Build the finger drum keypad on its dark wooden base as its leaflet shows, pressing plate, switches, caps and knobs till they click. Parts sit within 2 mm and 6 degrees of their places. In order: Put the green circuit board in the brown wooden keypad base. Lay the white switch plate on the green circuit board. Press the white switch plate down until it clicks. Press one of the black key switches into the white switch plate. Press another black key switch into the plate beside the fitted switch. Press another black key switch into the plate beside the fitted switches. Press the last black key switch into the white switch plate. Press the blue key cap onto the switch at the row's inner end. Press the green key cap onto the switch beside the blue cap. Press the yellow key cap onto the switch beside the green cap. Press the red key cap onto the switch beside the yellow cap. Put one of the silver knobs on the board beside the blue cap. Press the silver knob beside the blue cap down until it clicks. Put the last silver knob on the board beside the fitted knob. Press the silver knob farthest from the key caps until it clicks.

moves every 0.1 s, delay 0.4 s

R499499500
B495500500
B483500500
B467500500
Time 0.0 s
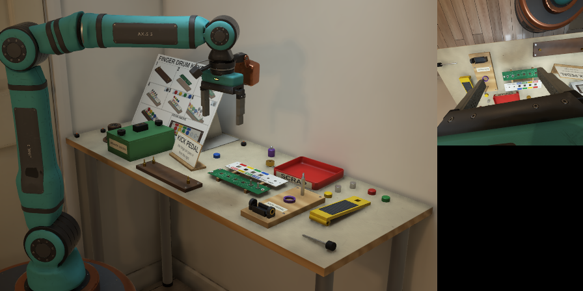C520 R501624634500600500425500566110

B453500500
R497498499 B445500500
B444500501
B450500501
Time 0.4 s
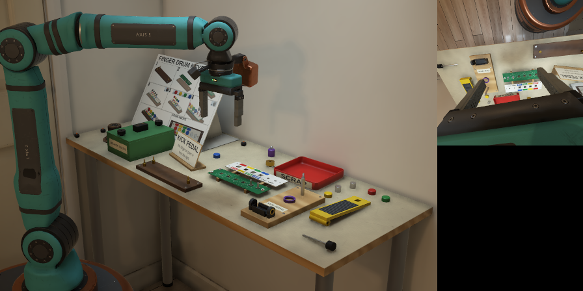C520 R497624629500600500425500566110

B462500500
B477500500
hold
hold
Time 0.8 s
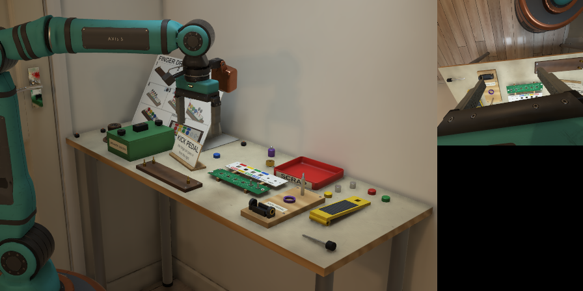C520 R483624614500600500425500566110

hold
hold
hold
hold
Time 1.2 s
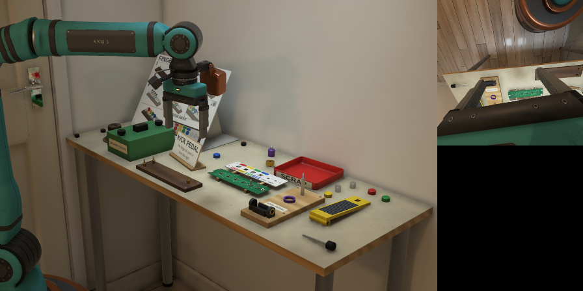C520 R478624608500600500425500566110

hold
R495497505500500500460
R492495510500501499460
R485499520502503498460
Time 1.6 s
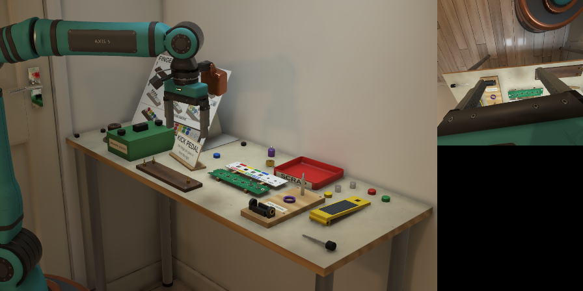C520 R478624608500600500425500566110

R480505528504506496478
R474514537507509493500
R472520541509512491500
R472523541510514489500
R474523538510516488500
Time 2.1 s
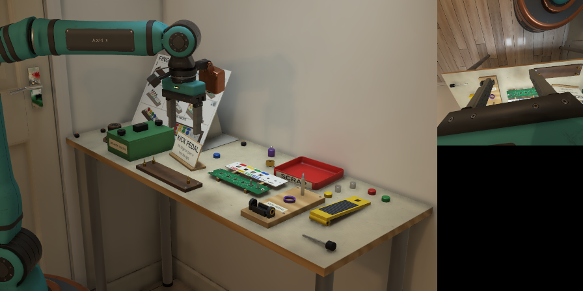C520 R476623611501600500426500567070

R475523535509516487500
R476522534509516487500
R477522533508515487500
R477522532508515486500
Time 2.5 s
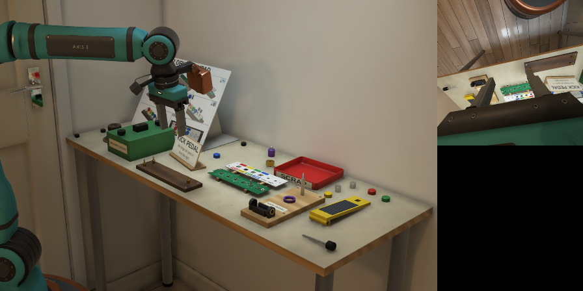C520 R467630625511599509435500576067

R477523533507515486500
R476524533506515485500
R476524535505515486500
R475525535505514486500
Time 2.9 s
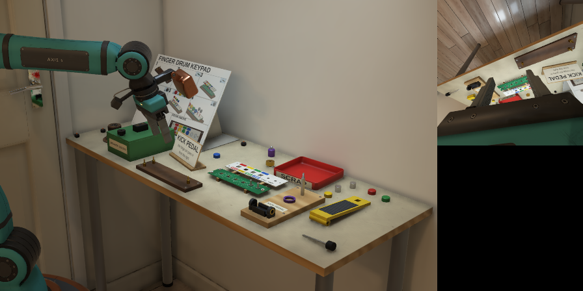C520 R458639639531594515454500589067

R475524535504512488500
R476524533503510490500
R479522530502506493500
R483521525
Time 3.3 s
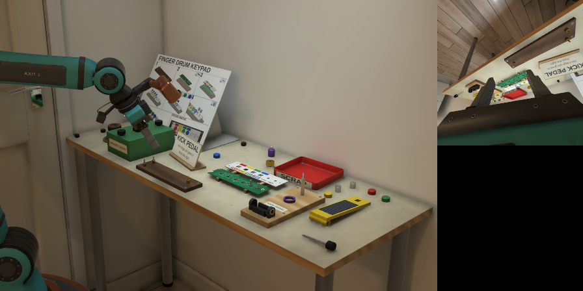C520 R450648651549586514472501596067

R489516517501501499500
R494512509
R498507504
hold
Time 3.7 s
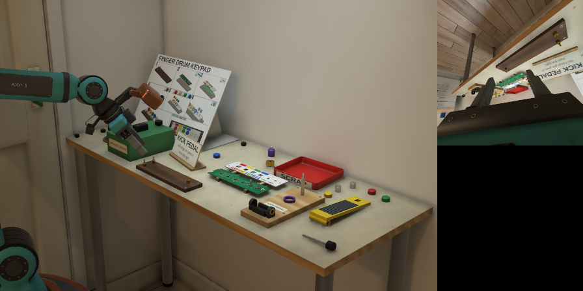C520 R442657663560579510483501599067

hold
hold
hold
hold
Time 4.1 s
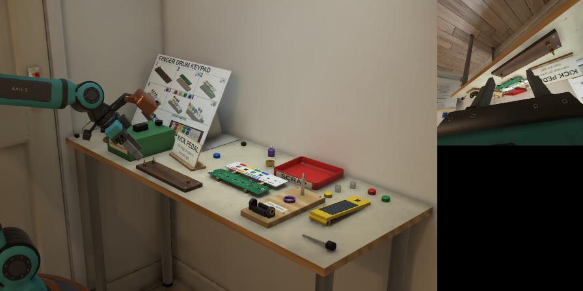C520 R440661666561579510484500599067

R500498499
hold
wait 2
R505496499
R512493499500501500500
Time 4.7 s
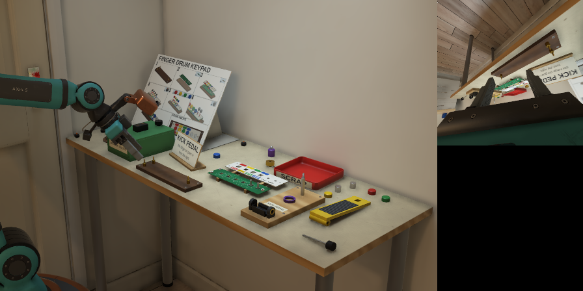C520 R440661666561579510483500599067

R524491499500504501500
R535493499500509502500
R546495498500514503500
R552496497499519503500
R552497496499521503500
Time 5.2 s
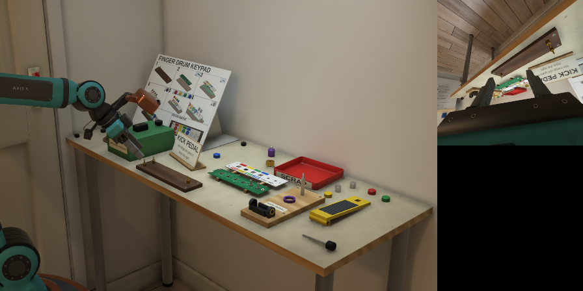C520 R441660666561579510484500599067

R550498497500522503500
R546498497501522503500
R544499497501522503500
R543499496500522503500
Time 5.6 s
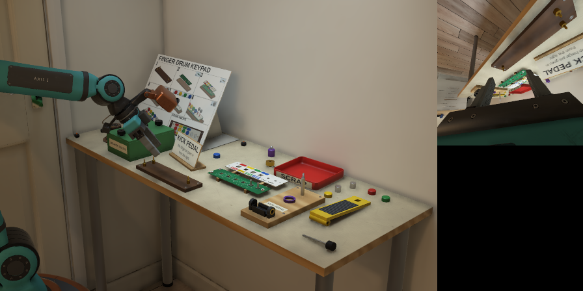C520 R458657665558581499502500600067

R542499497501522503500
R543500497501522503500
R543501497502522503500
R546502497502521503500
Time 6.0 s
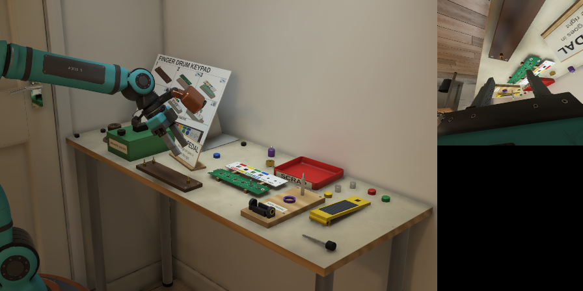C520 R475657664552584485529499596067

R549504497502521503500
R550507497502519503500
R549512497501517502500
R539516497501512501500
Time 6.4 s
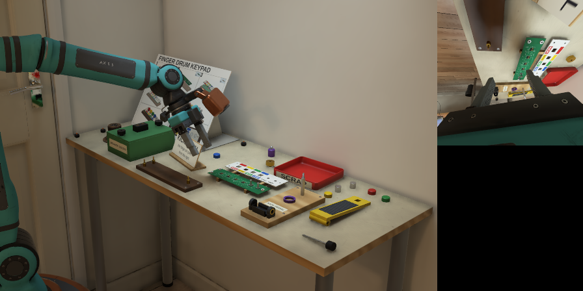C520 R491658663543586473554499584067

R527519499
R514516499
R505512500
hold
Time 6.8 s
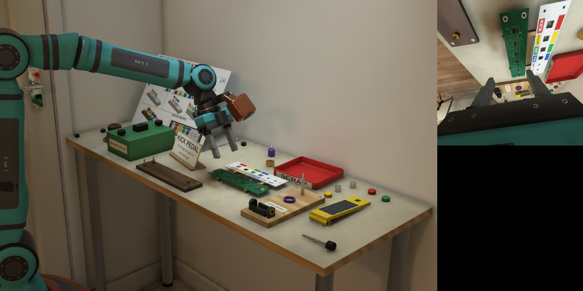C520 R509661662532589467572500570067

hold
R499499500
hold
hold
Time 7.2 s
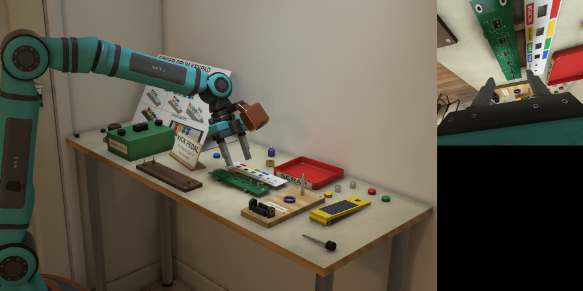C520 R514667662531589466574500567067

hold
hold
R498498500
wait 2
R498511500
R498525501
R499532501
R499529501
R499521500
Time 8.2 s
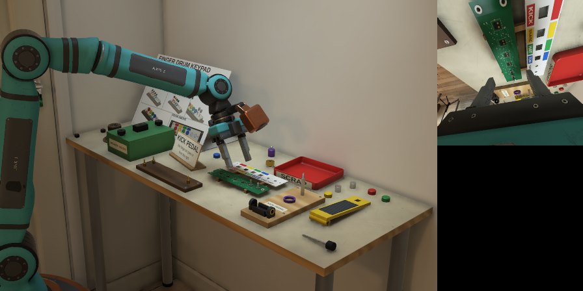C520 R514668662531589466574500567067

R498515500
hold
R499502500
hold
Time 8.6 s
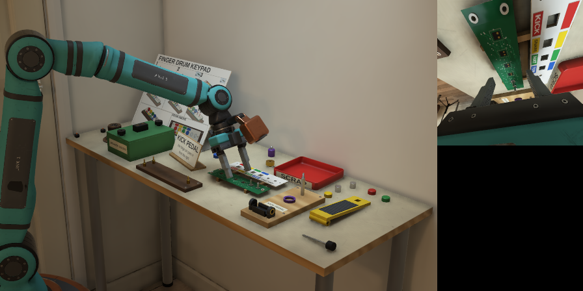C520 R514678662531589466574500567067

hold
hold
R498498500500500500460
R498498500500500500460
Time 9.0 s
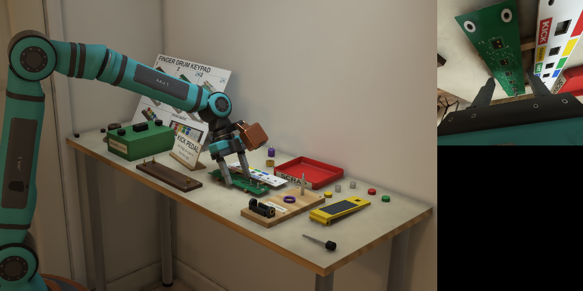C520 R514682662531589466574500567067

R499499500500500500460
R499499500500500500490
R499499499500500500490
R499499499500500500490
hold
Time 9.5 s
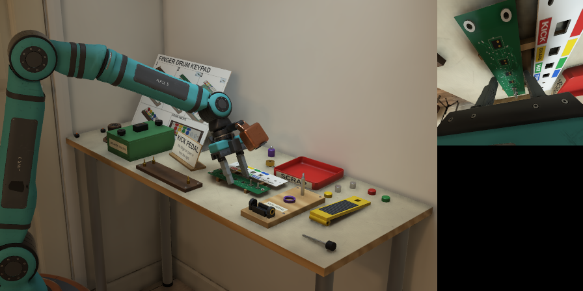C520 R514682662531589466574500567055

R499499500
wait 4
R498492500
R496486500
R489476499
R479472498
R465470498
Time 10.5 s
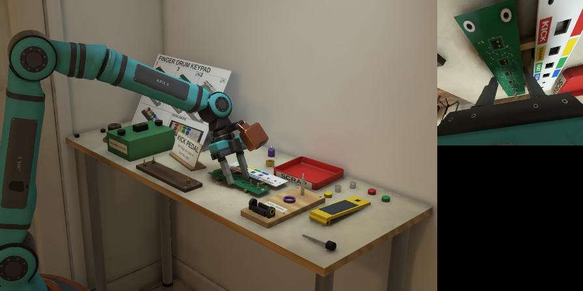C520 R514681662531589466574500567055

R453472498
R445477501
R442483503500501500500
R441489507
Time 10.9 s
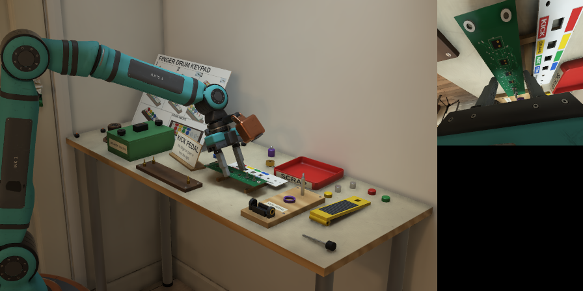C520 R508673662531589466574500567055

R440492510
R440495514500501501500
R442497518
R448502523
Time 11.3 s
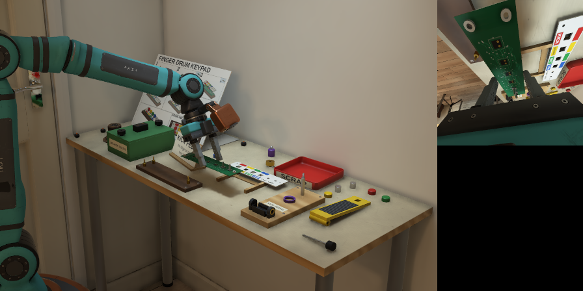C520 R488666663532588466574499567055

R455506526
R468512525
R480516520
R491516512
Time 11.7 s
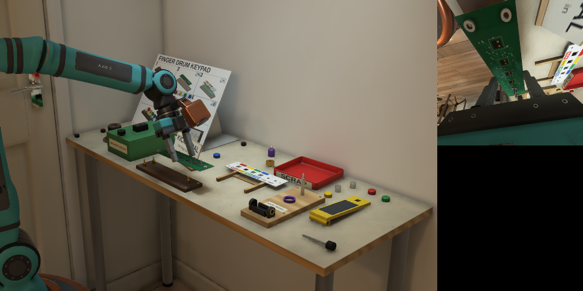C520 R470665668531588465575500566055

R497511506
R499505502
hold
hold
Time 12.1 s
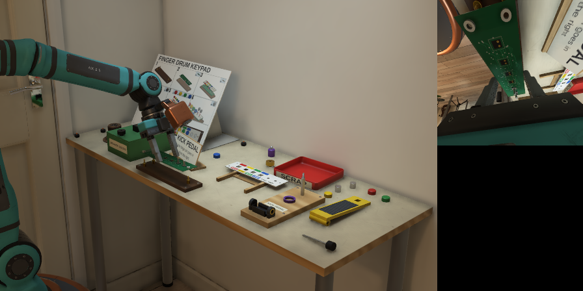C520 R460670676531589465575500566055

hold
hold
hold
R500500499
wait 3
R499500499
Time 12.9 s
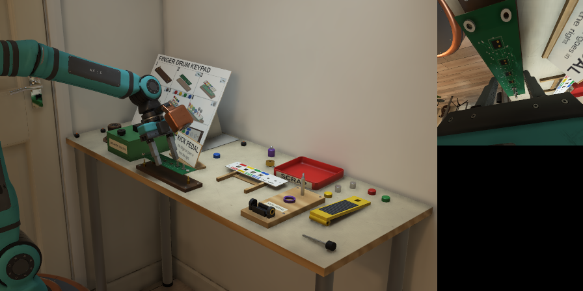C520 R459672677530589465575500566055

R499502499
R499504499
R499506500
R500506500
R500506500
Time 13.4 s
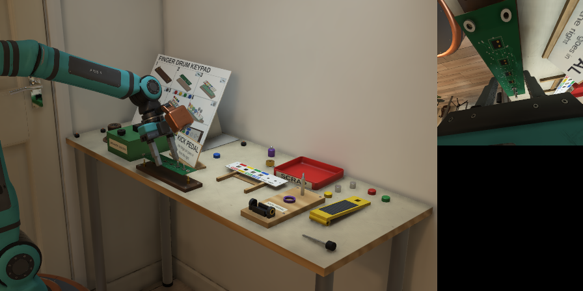C520 R459673677530589465575500566055

R499508499500501500500
R499511499
R499509499
hold
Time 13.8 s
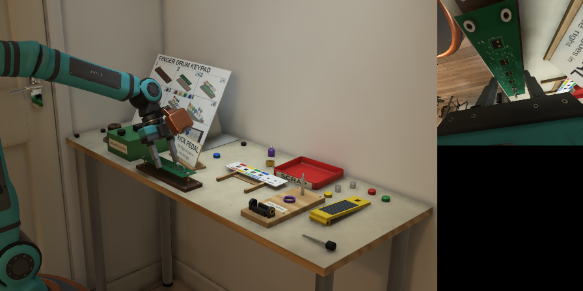C520 R459675677530589465575500566055

hold
hold
R499499499500500500511
hold
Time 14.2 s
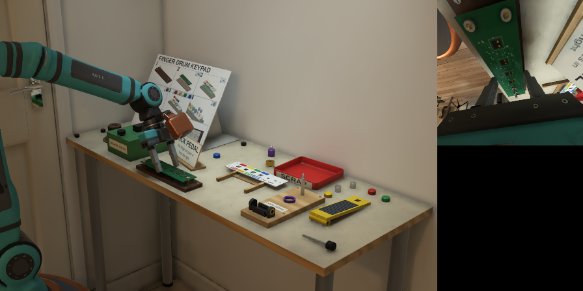C520 R460679677530589465575500566055

R499499500
R499499500
hold
hold
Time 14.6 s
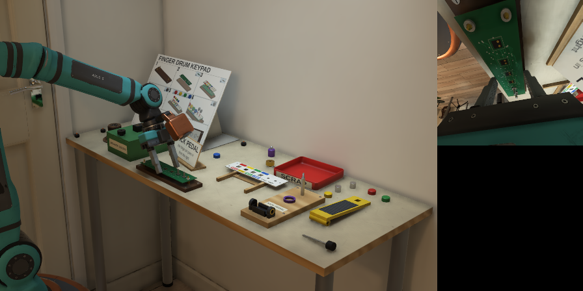C520 R459679677530589465575500566066

R500492500
R502484500499500499500
R510474499498500498500
R520468499497500497500
R537468498496500496500
R552471498494499494500
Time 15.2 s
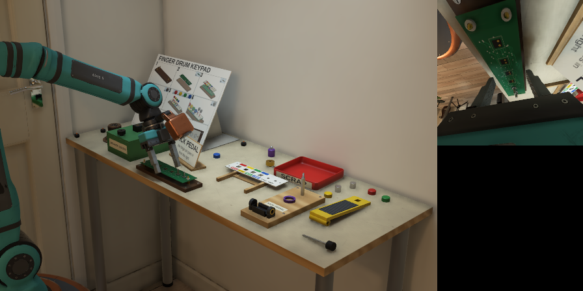C520 R460677677530589465575500566066

R563478498491499493500
R567483497490499491500
R568488497490499490500
R568491497490499490500
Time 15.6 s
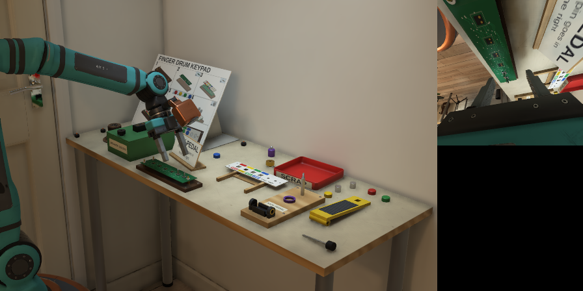C520 R471666677534585461575500566066

R569494498490499490500
R569497498490499491500
R565500498492499492500
R559504498494499493500
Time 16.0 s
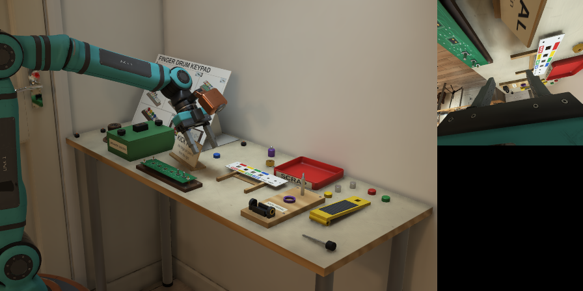C520 R495661676543576452574500567066

R547509498496499495500
R535514498
R520514499
R508511500
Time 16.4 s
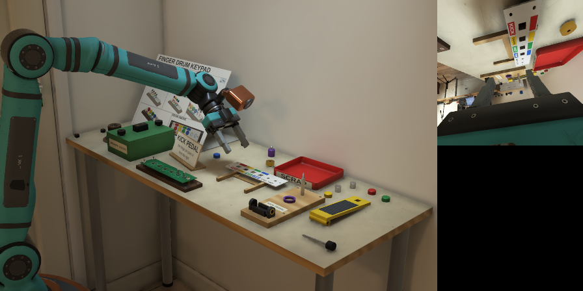C520 R516661675549568445574500567066

hold
R499501500
hold
hold
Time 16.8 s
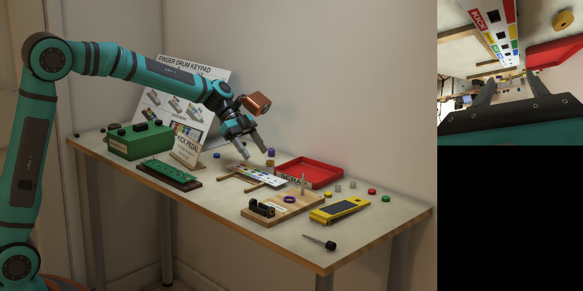C520 R528666674552565444574500568066

R499512501
R499525502
R500533502
R499529501
R499521499
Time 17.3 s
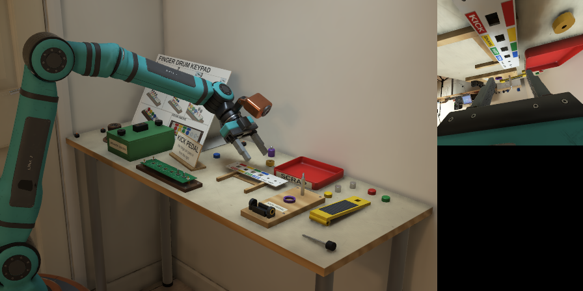C520 R529667674552565444573500568066

R498514499
R499507500
hold
hold
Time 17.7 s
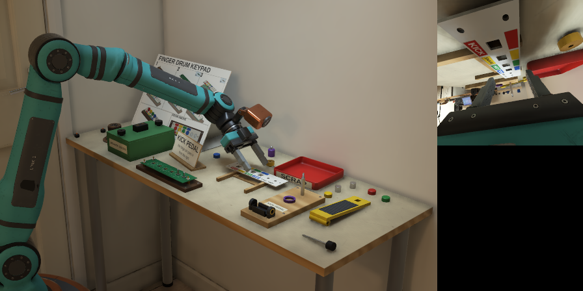C520 R529678675552564444573500568066

hold
hold
hold
R499499499500500500460
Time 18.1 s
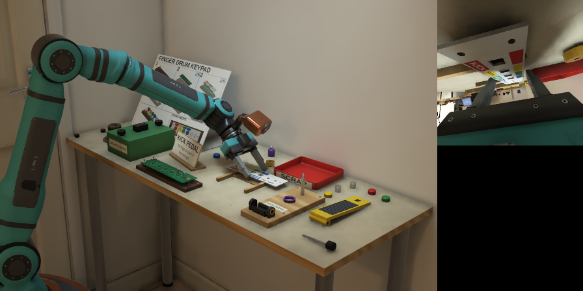C520 R529681675552565444573500568066

R499499499500500500460
R498499500500500500460
R498499500500500500490
R499499500500500500490
R499499500499500500490
hold
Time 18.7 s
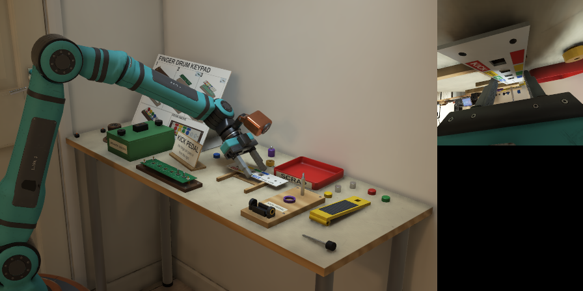C520 R529681675552565444573500568055

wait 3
R498492500
R497485499
R493473498
R486465497
R474458497
